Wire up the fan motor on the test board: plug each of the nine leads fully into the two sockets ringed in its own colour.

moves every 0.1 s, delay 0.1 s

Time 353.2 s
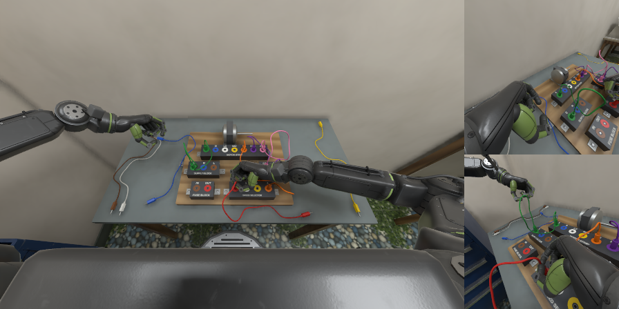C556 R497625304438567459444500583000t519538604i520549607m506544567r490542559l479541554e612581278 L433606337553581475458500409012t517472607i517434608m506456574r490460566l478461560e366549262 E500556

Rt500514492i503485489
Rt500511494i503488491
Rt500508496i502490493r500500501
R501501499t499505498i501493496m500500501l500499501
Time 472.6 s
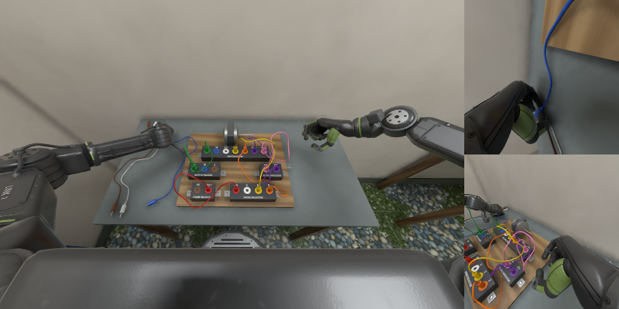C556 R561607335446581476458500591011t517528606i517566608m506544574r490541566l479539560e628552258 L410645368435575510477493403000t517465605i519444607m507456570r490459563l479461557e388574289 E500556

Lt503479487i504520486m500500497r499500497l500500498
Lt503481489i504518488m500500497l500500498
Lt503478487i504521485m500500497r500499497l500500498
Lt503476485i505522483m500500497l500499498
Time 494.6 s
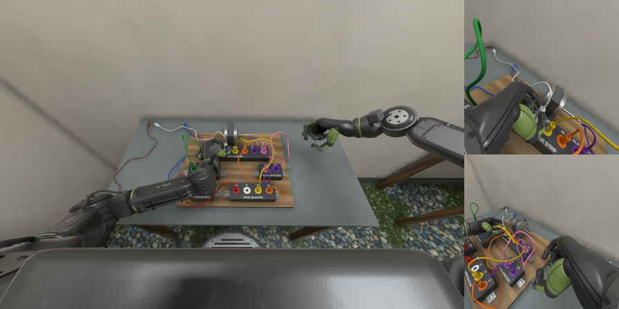C556 R561607335446581476458500591011t517528606i517566608m506544574r490541566l479539560e628552258 L490626347564549560569498428002t516466607i518443609m506455562r490457556l477458550e405607276 E500556

L499503499
L499503499
L499503499t503484491
L499503499t504481489i504517488m500500501
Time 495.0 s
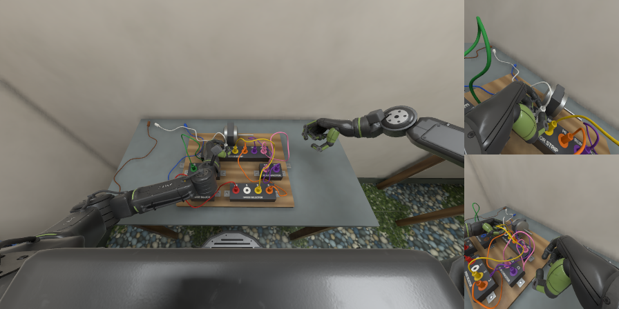C556 R561607335446581476458500591011t517528606i517566608m506544574r490541566l479539560e628552258 L490628347564549560569498428002t516466607i518443609m506455562r490457556l478458550e406607276 E500556

L499499499t504478486i505520485l501500500
L500499500t504477485i505521484
hold
hold
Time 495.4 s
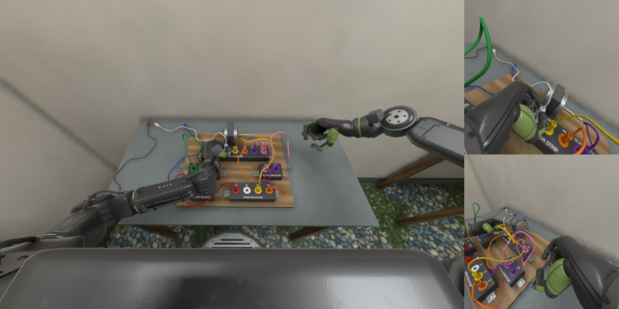C556 R561607336446581475458500591011t517528606i517566608m506544574r490541566l479539560e628552258 L490628348563549560569498428002t516466607i518443609m506455563r490457556l478458550e406607276 E500556

hold
hold
Lt505475483i506523482
L500501499t505473481i506525480
L500502499t505472479i506526478
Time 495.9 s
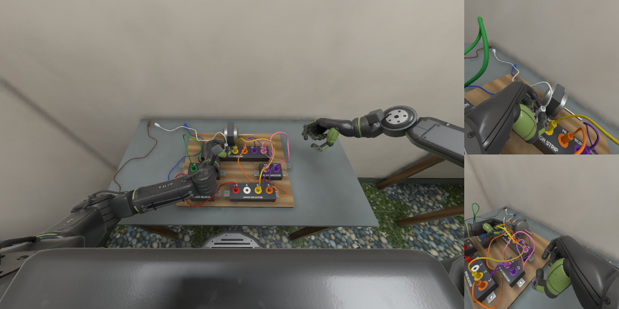C556 R561607336446581475458500591011t517528606i517566608m506544574r490541566l479539560e628552258 L490628348563549559569498428002t516466607i518443609m506455563r490457556l478458550e406607276 E500556

L500503499500500500500
L499504499499500500500
L499505499498499501500
L499504498498499501500
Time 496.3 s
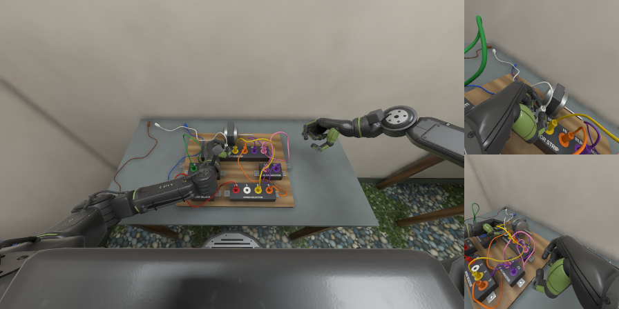C556 R561607336446581476458500591011t517528606i517566608m506544574r490541566l479539560e628552258 L490629348563550559569498428001t516465607i519443609m506455563r490457556l478458550e406608276 E500556

L499504498
L499499500501500498500
hold
hold
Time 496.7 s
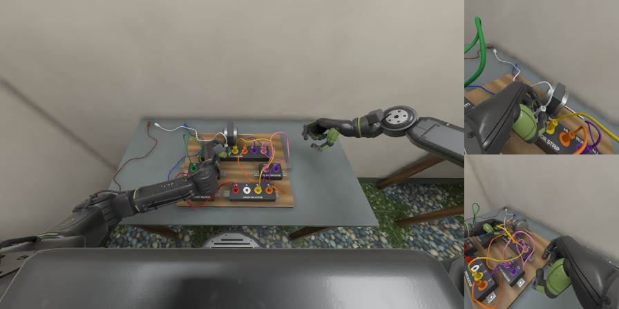C556 R561607336446581476458500591011t517528606i517566608m506544574r490541566l479539560e627552258 L490629348562552559569498428001t516465607i519443609m506455563r490457556l478458550e407608276 E500556

hold
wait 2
L499503499501500500500
L498506498500500501500
L498508498498500502500
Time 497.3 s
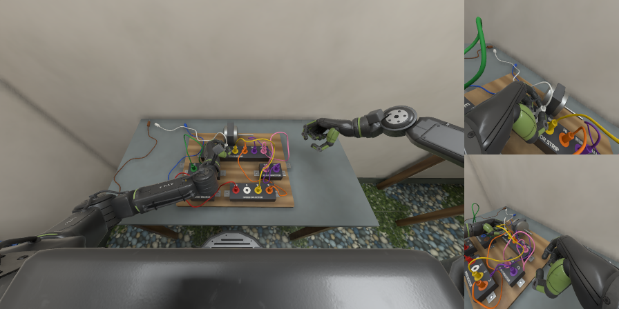C556 R561607336446581476458500591011t517528606i517566608m506544574r490541566l479539560e627552258 L490629348562551559569499428001t516465607i519443609m506455563r490457556l478458550e407608276 E500556

L497509498496500503500
L497509497
hold
hold
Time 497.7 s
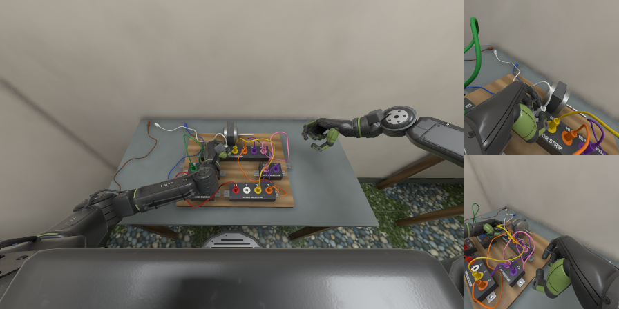C556 R561607336446581476459500591011t517528606i517566608m506544574r490541566l479539560e627552258 L489630347560555557569499428001t517465607i519443609m506455563r490457556l479458550e407608277 E500556

hold
hold
hold
hold
hold
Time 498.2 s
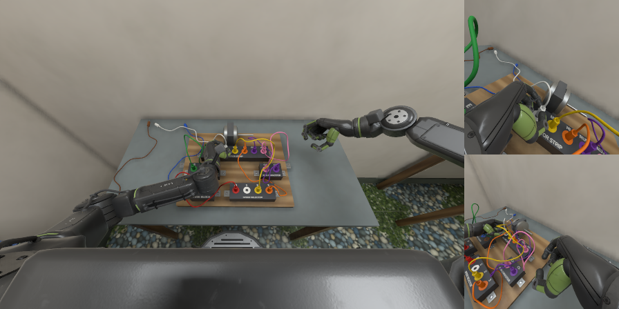C556 R561607336446581476458500591011t517528606i517566608m506544574r490541566l479539560e627552258 L489630347560556557569499428001t517465607i519443609m506455563r490457556l479458550e407608276 E500556

L498502501
L498499502501500499500
L498499502
hold
hold
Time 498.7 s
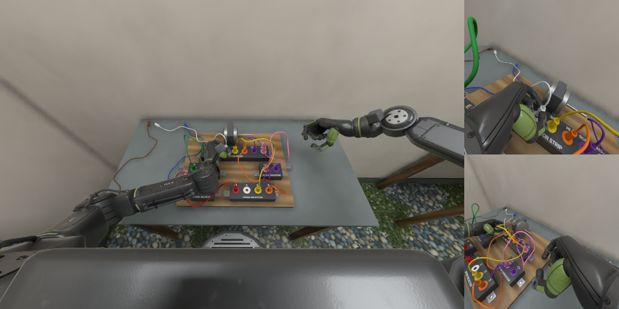C556 R561607336446581476458500591011t517528606i517566608m506544574r490541566l479539560e627552258 L490630347560556557569499428001t516465607i519443609m506455563r490457556l479458550e407607277 E500556

hold
L500500499
L502500497
L502500497
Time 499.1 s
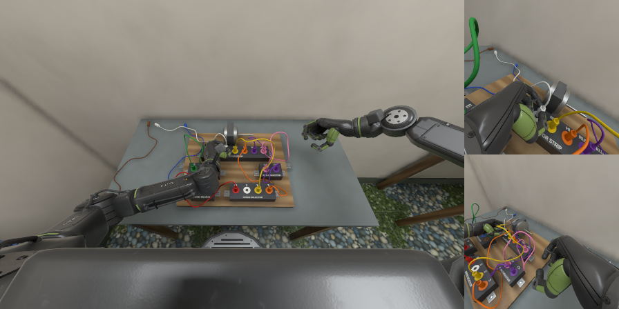C556 R561607336446581476458500591011t517528606i517566608m506544574r490541566l479539560e627552258 L490630347560556557569499428001t516465607i519443609m506455563r490457556l479458550e407608276 E500556

hold
hold
hold
L499499499500500500500
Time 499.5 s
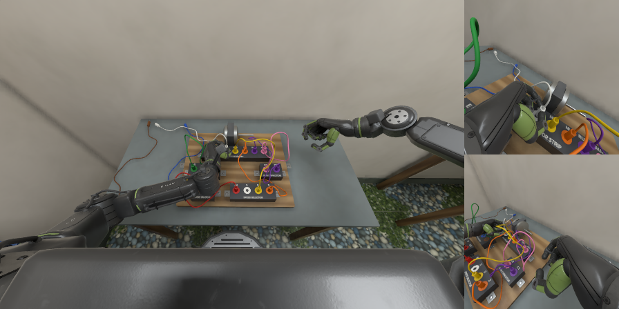C556 R561607336446581476458500591011t517528606i517566608m506544574r490541566l479539560e628552258 L490630347560556557569500428001t515465607i519442610m506455563r490457556l478458550e408608276 E500556

hold
hold
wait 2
L499499499500500500500
hold
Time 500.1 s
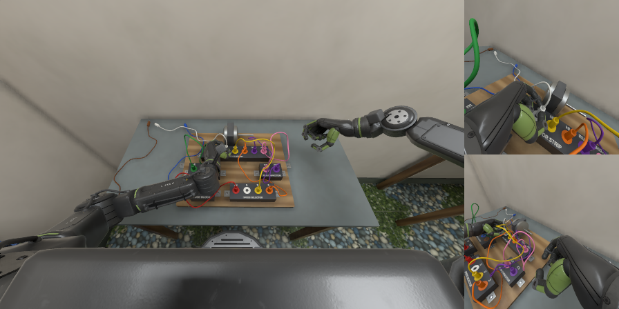C556 R561607335446581475458500591011t517528606i517566608m506544574r490541566l479539560e628552258 L490630347560556557569500428001t515464607i519442610m506455563r490457556l478458550e407608276 E500556

hold
hold
Lt506474481i506526479l500500501
Lt504483489i503517487m500501504r500501503l501501503
Lt503497498i500502495m500502508r500503505l501502507
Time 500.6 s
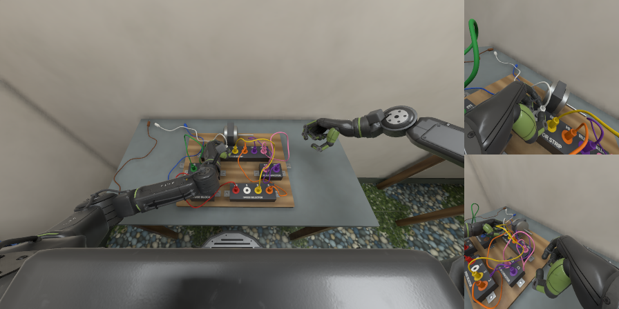C556 R561607335446581475458500591011t517528606i517566608m506544574r490541566l479539560e628552258 L490629347560557557569500428001t515465607i519442610m506455563r490457556l478458550e407608276 E500556

Lt502505500i499494498m500501507r500501506l500501506
Lt502506500i499494498m500500507r500501505l500501505
Lt502506501i499494500m500500503l499501504
Lt501503500i500498500m500500503r500500502l499501504
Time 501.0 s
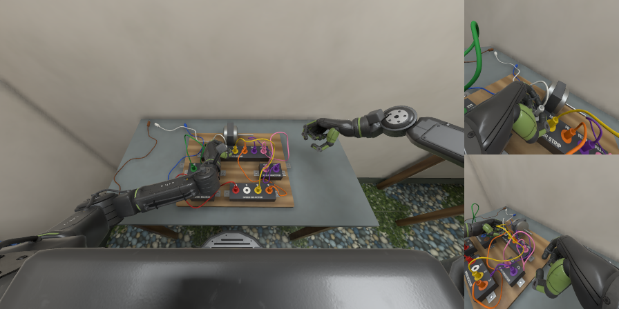C556 R561607336446581476458500591011t517528606i517566608m506544574r490541566l479539560e627552258 L490629347559557557569500428007t517469606i518437607m506457572r490459563l479461556e408608277 E500556

Lt500500499r500500502l500500504
Lt499499499i500501500r500500502l500500505
L500501500501500499500l500499504
L500500500500501500500
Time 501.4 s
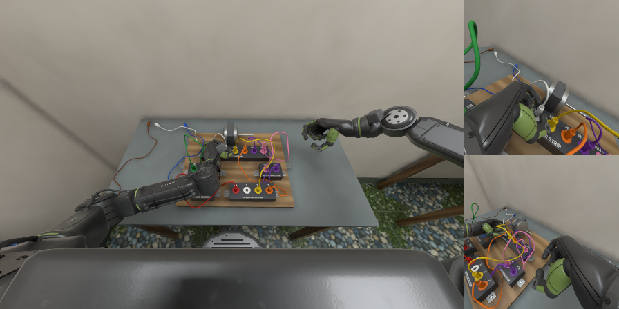C556 R561607336446581476458500591011t517528606i517566608m506544574r490541566l479539560e627552258 L490629347559557557569500428009t517470606i518436607m506457574r490459565l479462561e408608277 E500556

L498496500497502503500
L497492501495502506500
L497491501495502506500
L498493500497502504500r500501500l500500499
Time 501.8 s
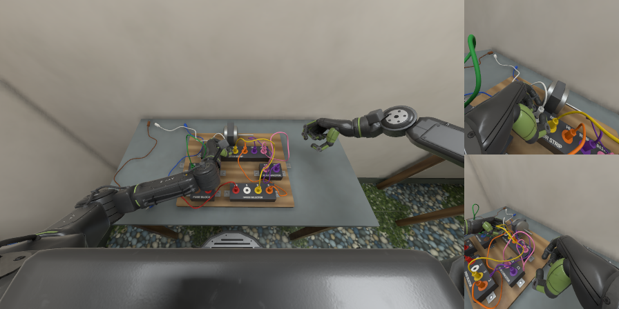C556 R561607336446581475458500591011t517528606i517566608m506544574r490541566l479539560e628552258 L490628347557563553568500426009t517470606i518436608m506457574r490459566l478461563e408606279 E500556

hold
Ll500500498
L498498500500500500500r500500501
hold
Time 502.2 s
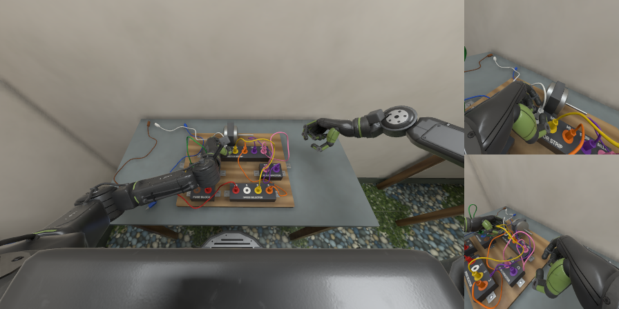C556 R561607335446581476458500591011t517528606i517566608m506544574r490541566l479539560e628552258 L490627347556566551567500426008t517470606i518436608m506457574r490460566l478461561e408605280 E500556

Ll501500499
hold
Lt500496500i500505500
hold
Li500505500
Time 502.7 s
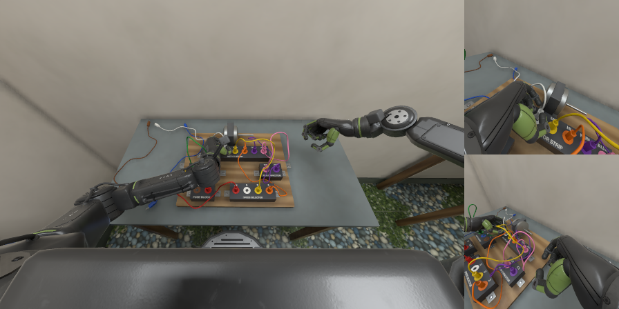C556 R561607335446581476458500591011t517528606i517566608m506544574r490541566l479539560e627552258 L489627347556566551567500426005t517468606i518438608m506457574r490460566l479461560e408605280 E500556

Lt500498500i500505500
Li500505500
Li500505500
Lt501503501i501505500
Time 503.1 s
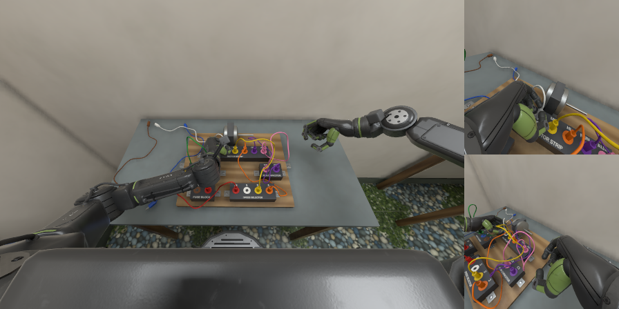C556 R561607335446581475458500591011t517528606i517566608m506544574r490541566l479539560e627552258 L489627347556566551567500426000t517465606i519444608m506457574r490460566l479461560e408605280 E500556

Lt501493497i502507496m500500499r500499499l500500499
Lt502482490i503516488m500500497r500500497l500500497
Lt503476485i504519484
Lt503475483i504521482m500500497r500500497l501500497
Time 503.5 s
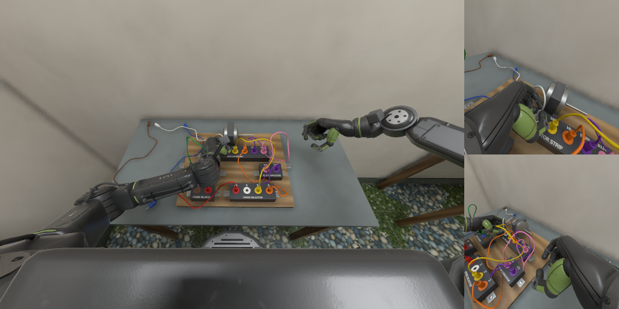C556 R561607335446581475458500591011t517528606i517566608m506544574r490541566l479539560e627552258 L489627347556566551567500426000t518463605i520448607m506457572r490460564l479461558e408605280 E500556

L499499499t504476483i505521483m500500497r500500497l501500498
Lt504479487i504517488m500500497r500500497l501500498
L499501498t503483490i503514491m500500497r500500497l500500498
L499502498t503486492i503512493m500500497r500500497l500500498
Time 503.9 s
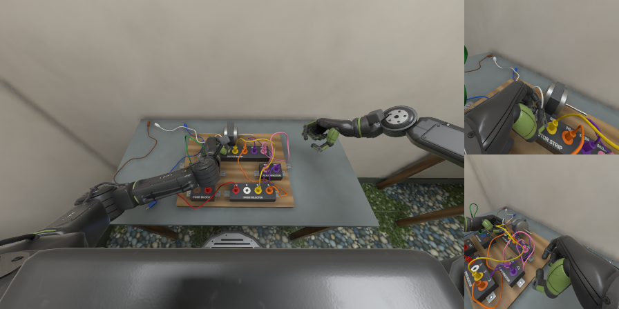C556 R561607335446581475458500591011t517528606i517566608m506544574r490541566l479539560e627552258 L489626347556566551567500426000t517461605i520450606m507457568r491460561l479460555e408605280 E500556

L499505499t503485491i503514491m500500497l500500498
L499507499t504482489i504516489m500500497r500499497l500499498
L499508498t504479487i504518487m500500497l500499498
L499510498t505477484i505520484m500499498
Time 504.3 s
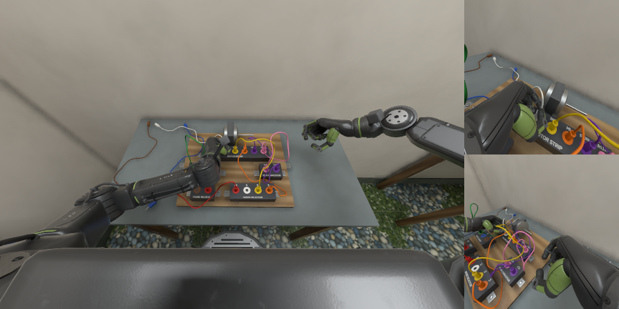C556 R561607336446581476458500591011t517528606i517566608m506544574r490541566l479539560e627552258 L489627347556565551567501426000t517461605i520450606m507457565r491460558l479460553e408605280 E500556

L499512498t505475482i505521482r499499499l500499499
L499512498m500499499
L498512498r499498499l500499499
L498514498
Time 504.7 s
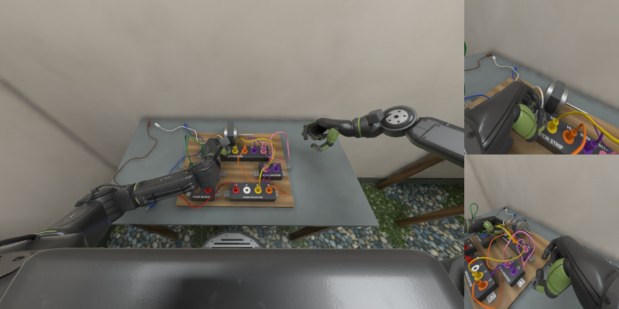C556 R561607336446581476458500591011t517528606i517566608m506544574r490541566l479539560e627552258 L490628348556565551567501425000t517461605i520451606m507455563r490459556l478459551e408606280 E500556

L498517498e500501499
L498519498r500499500
L498521498i505521483
L499500501500500500500
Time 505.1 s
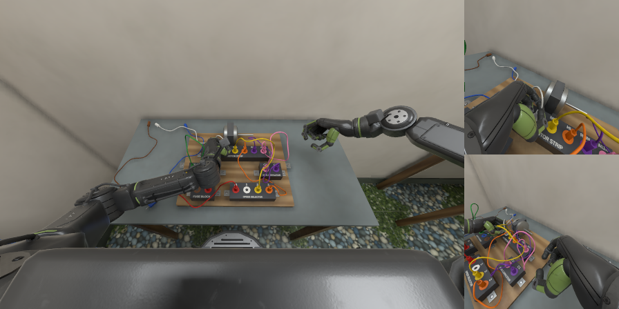C556 R561607336446581476458500591011t517528606i517566608m506544574r490541566l479539560e627552259 L490628348557564552567502425000t517461604i520451605m507455562r490457556l478458551e408605281 E500556

hold
L499501501500500499500
Lt505476484i505520484
Lt505476483i505520483m500500501
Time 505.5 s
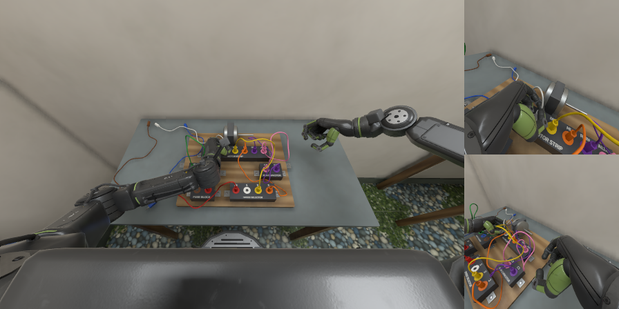C556 R561607336446581475458500591011t517528606i517566608m506544574r490541566l479539560e628552258 L490628348557564552567501425000t517461606i520451606m507455562r490457556l478458551e408606280 E500556

Li505520484
Lt505477484
L499499500t505476483l500500501
Li505521483
Lt505477484i505519484
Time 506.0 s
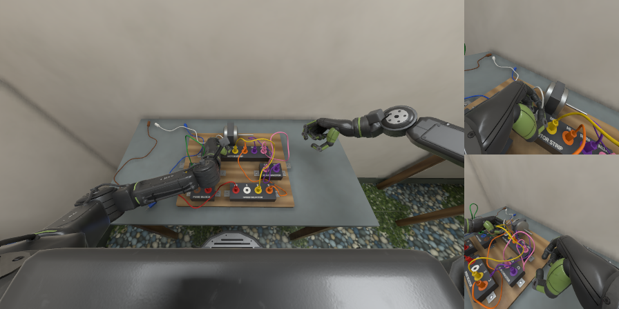C556 R561607336446581476458500591011t517528606i517566608m506544574r490541566l479539560e627552258 L490628348556564552567501426000t517461606i520451607m507455563r490457556l478458551e408606280 E500556

Lt504480487i504517487r500500501
Lt504481488i504515488m500500501
Lt502490494i501506494m500500503r500502503l500500501
Lt501503500i499491500m500501504r500501503l501502505
Lt501511501i498484501m500501509r500501505l501503507
Lt501513502i497483502r500501505
Lt500511502i497489501m499500506l500501504
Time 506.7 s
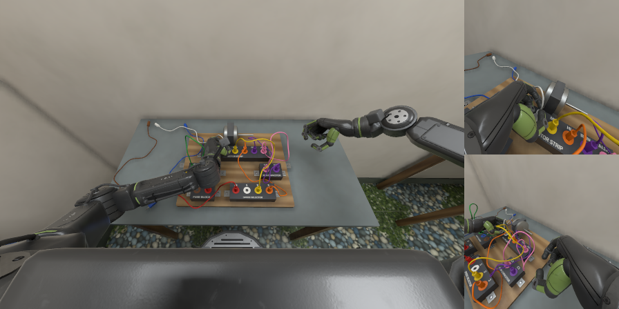C556 R561607336446581475458500591011t517528606i517566608m506544574r490541566l479539560e627552258 L490628348556564552567501426000t517464606i519443607m507456568r490459560l478460556e408606280 E500556

Lt500503500r500500504
Lr500500505
R499499499 Lt500498499r500500505
L499499499i500502500
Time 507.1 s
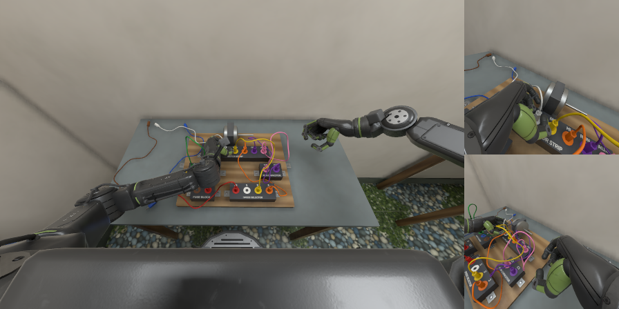C556 R561607335446581475458500591011t517528606i517566608m506544574r490541566l479539560e627552258 L490628348557564552567501426014t518473607i517432608m506457574r490460566l478461560e408606280 E500556

hold
L499497499
L498493498
L495486495
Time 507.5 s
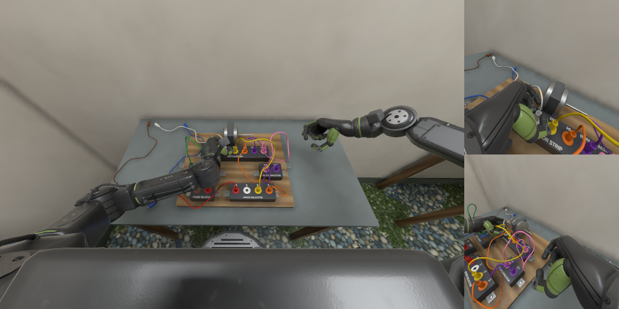C556 R561607335446581476458500591011t517528606i517566608m506544574r490541566l479539560e627552258 L490627348557564552567501426012t518472606i517433608m506457574r490460569l478461560e408606280 E500556

L491477493499501501500r500500499
L489467492498503503500e488485510
L489458492496506505500r500500498e487477517
L489451492493510508500r500500498e489471522
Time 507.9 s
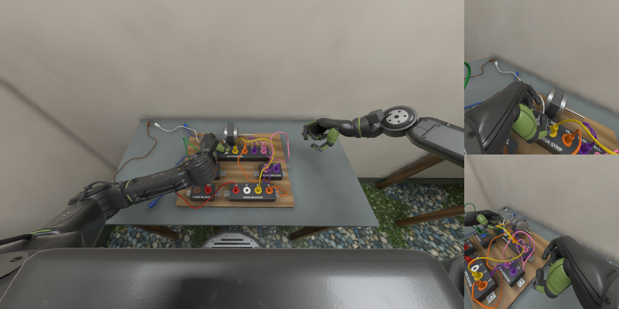C556 R561607335446581475458500591011t517528606i517566608m506544574r490541566l479539560e627552258 L487618345556566550565501424012t518472606i517433608m506457574r490460568l478461560e405602282 E500556

L489450493490514512500e490465526
L487455495489517516500e490459526
L480466500490518518500
L470481505490519519500
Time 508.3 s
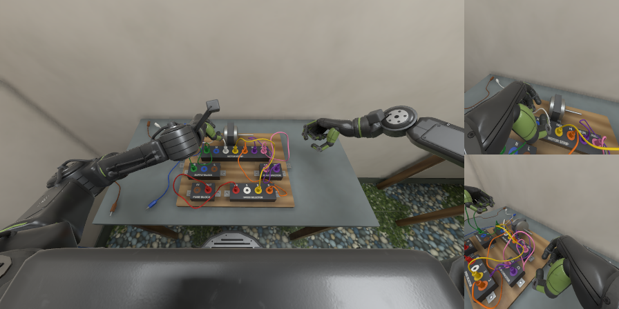C556 R561607335446581475458500591011t517528606i517566608m506544574r490541566l479539560e628552258 L482598342551581529550500413012t518472606i517433608m506457574r490460566l478461560e400587292 E500556

L459494511491519520500
L450504517493520520500
L444510522494519521500
L442512525496518521500
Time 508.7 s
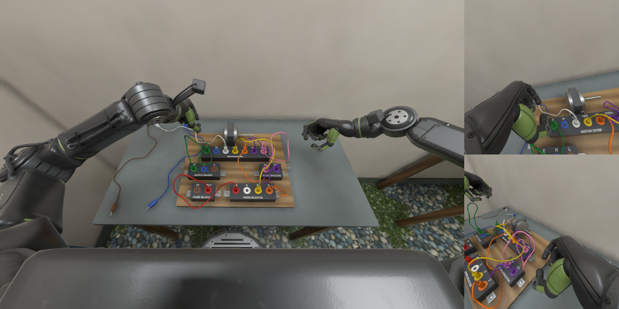C556 R561607335446581475458500591011t517528606i517566608m506544574r490541566l479539560e628552258 L464595346530595505522498403012t518472606i517433608m506457574r490460566l478461560e388574290 E500556

L442513526498518520500
L442512528500518519500
L444512530501518519500
L445513533502518519500e495491497
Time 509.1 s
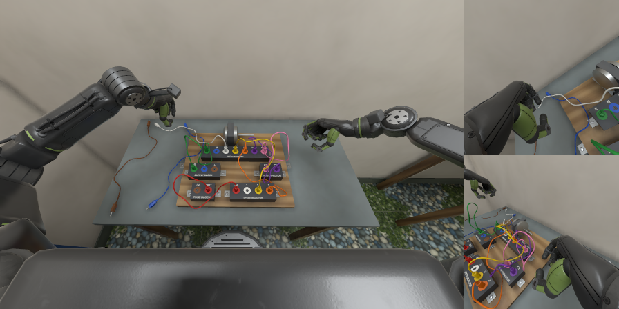C556 R561607335446581476458500591011t517528606i517566608m506544574r490541566l479539560e628552258 L438601358500600497496497400012t518472606i517433608m506457574r490460566l478461560e381567284 E500556

L448515535503517519500
L454520536505517519500
L460528537506518519500
L468538535507518519500
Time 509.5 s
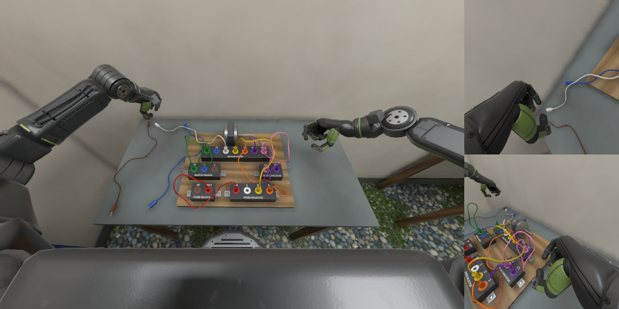C556 R561607335446581476459500591011t517528606i517566608m506544574r490541566l479539560e628552258 L414608373473596503471495404012t518472606i517433608m506457574r490460566l478461560e380565284 E500556

L476544532508517518500
L484547526508516515500
L489546520508514513500
L494539512506510510500
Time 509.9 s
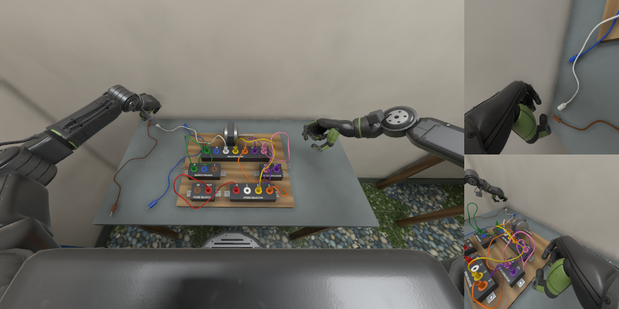C556 R561607335446581475458500591011t517528606i517566608m506544574r490541566l479539560e628552257 L401626388452585521449493414012t518472606i517433608m506457574r490460566l478461560e385572287 E500556

L498529506504507506500
L500518502503504503500
L501508500
hold
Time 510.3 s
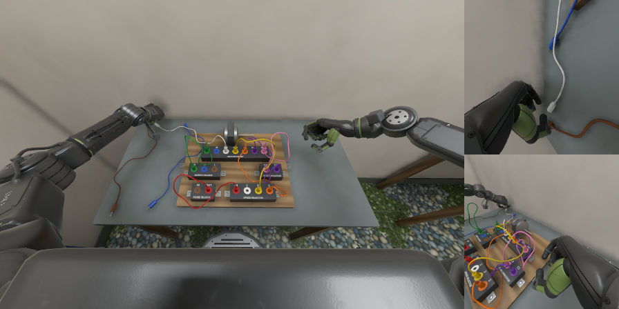C556 R561607335446581476458500591011t517528606i517566608m506544574r490541566l479539560e628552257 L398639392447578532441493420012t518472606i517433608m506457574r490460566l478461560e389578288 E500556

L500500499
hold
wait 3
L501499499
hold
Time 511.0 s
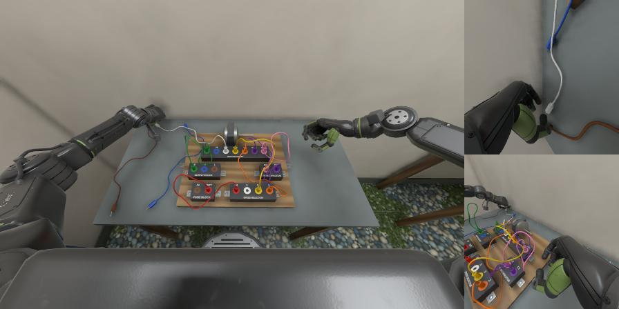C556 R561607335446581475458500591011t517528606i517566608m506544574r490541566l479539560e628552257 L398640392447578533441493420012t518472606i517433608m506457574r490460566l478461560e389578288 E500556

hold
hold
L500499499500501500500
L501501498499503499500
L501503498499504498500
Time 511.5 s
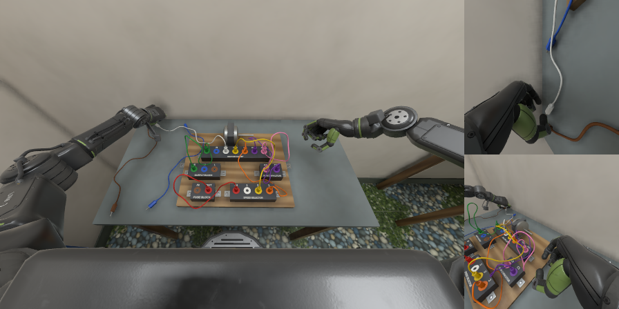C556 R561607335446581475458500591011t517528606i517566608m506544574r490541566l479539560e628552257 L399640392447578533440493421012t518472606i517433608m506457574r490460566l478461560e390578288 E500556

L501504498499504498500
L501504498499503499500
L500504498
L500504498
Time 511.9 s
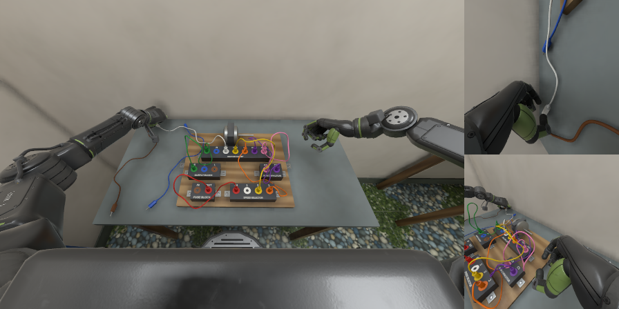C556 R561607335446581475458500591011t517528606i517566608m506544574r490541566l479539560e628552257 L400643392451580534436493424012t518472606i517433608m506457574r490460566l478461560e389578289 E500556

L500505498
L500505499
L500504499
L500504499
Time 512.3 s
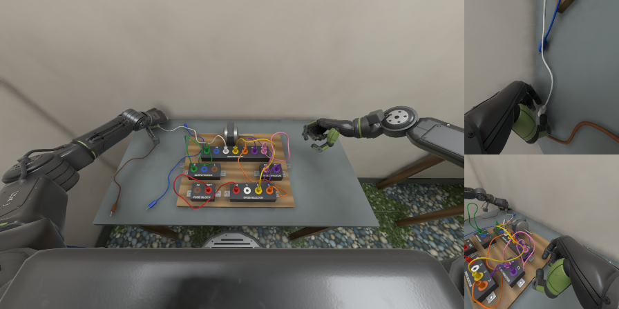C556 R561607335446581475458500591011t517528606i517566608m506544574r490541566l479539560e628552257 L400645392451580534436493424012t518472606i517433608m506457574r490460566l478461560e390579289 E500556

L500505499
L500499499
hold
Li500501500
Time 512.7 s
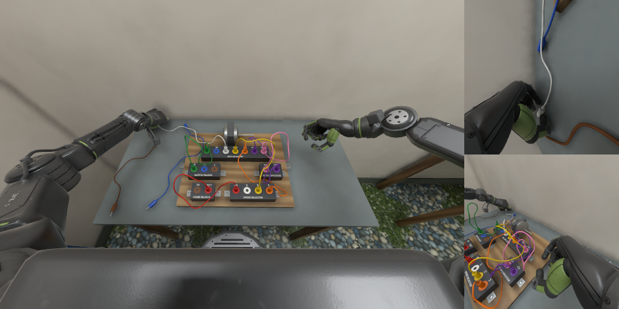C556 R561607335446581476458500591011t517528606i517566608m506544574r490541566l479539560e628552258 L400645392451580534436493424012t518472606i517434608m506457574r490460566l478461560e390579289 E500556

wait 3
L499499499t500497500i500504500
L498500500t500495500i501505500
hold
Li501505500
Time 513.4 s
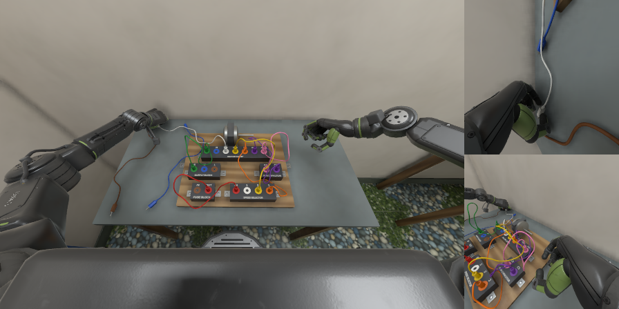C556 R561607335446581475458500591011t517528606i517566608m506544574r490541566l479539560e628552257 L399646392451580534436493424008t518469606i518437608m506457574r490460566l478461560e391579289 E500556

Li500505500
Lt500499500i500505500
Li499500500
Lt501492496i502508496m500500499r500500498l501500499
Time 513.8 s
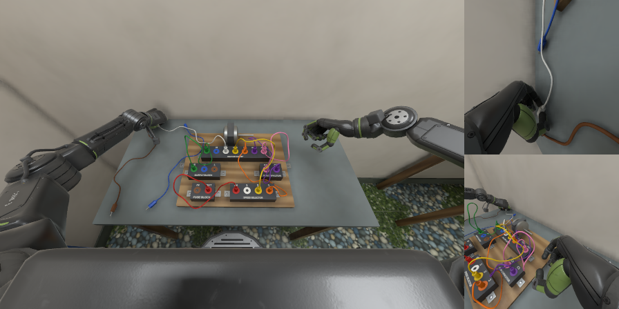C556 R561607335446581476458500591011t517528606i517566608m506544574r490541566l479539560e628552257 L399646392451580534436493424003t517467606i518441608m506457574r490460566l478461560e391579289 E500556

Lt503483489i504517489m501500497r500500497l501500497
Lt503479487i505520486r500500497
Lt503477485i505521485m500500497r500500497l501500497
Lt502480487i504519487m500500497r500500497l501499497
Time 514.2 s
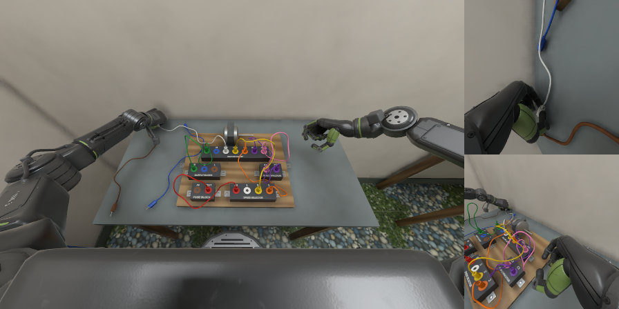C556 R561607335446581476458500591011t517528606i517566608m506544574r490541566l479539560e628552258 L399646392451580534436493424001t518466606i518442607m507457571r490460564l479461558e391579289 E500556

Lt502477483i505522484m500500497r500500497
L500496499500500499500m500500497r500500497l500500498
L500491499499499499500t502475482i505524483m500500497r500500497l500500498
L501482498499498498500t502476483i505523484m500500497l500500498
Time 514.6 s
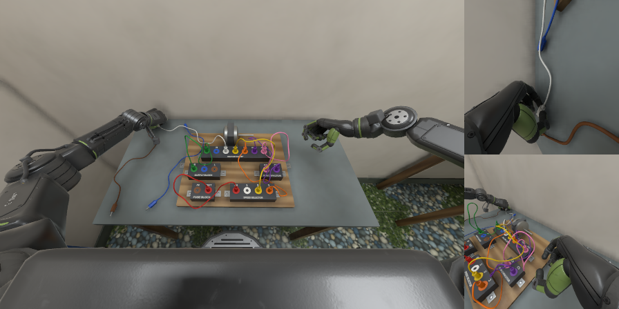C556 R561607335446581475458500591011t517528606i517566608m506544574r490541566l479539560e628552258 L399645392451580534436493424001t519465606i519442607m507457568r490460560l479460554e390579289 E500556

L504475496498497497500t501480487i504520487m500500497r500499497l500499498
L508466493496497495500t500484490i503516490m500500497l500499498
L513459492495497492500t500488492i502512492m500500497r500499498l500499498
L517456490493497489500t500487491i502514491m500499498r499499499l500499499
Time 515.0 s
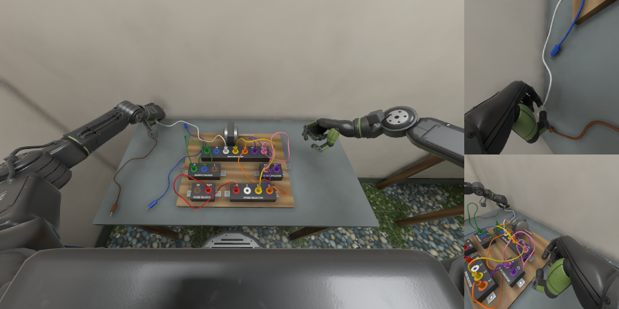C556 R561607335446581475458500591011t517528606i517566608m506544574r490541566l479539560e628552257 L402635390454584529438493422001t519465607i519442608m507456564r491459557l479460552e387575288 E500556

L522456488491498487500t501484490i503516490
L526457487490498486500t501481488i503518488m500499500r499498499l500499500
L530459486490498486500t503479487i502520486
L534462485490498485500t503477484i503522483
